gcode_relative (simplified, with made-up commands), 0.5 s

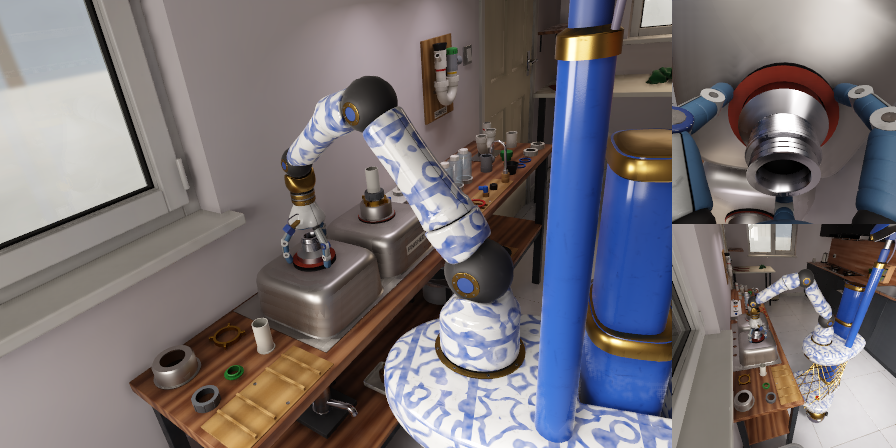R 491 -217 140, 1 0 -100, 84 -54 0, 107, tips 0 -62 147, 52 30 147, -54 31 147. Base. Camera -7 677 688, 39 -82 -42, -92 -36 -14

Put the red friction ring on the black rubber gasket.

G91 G1 X0.1 Y0.1 Z-2.4 A0.0 B0.0 C0.0 S112.8
M100 (thumb) 0.0 -7.2 -0.3
M100 (index) 6.4 4.4 -0.4
M100 (middle) -7.1 4.5 -0.9
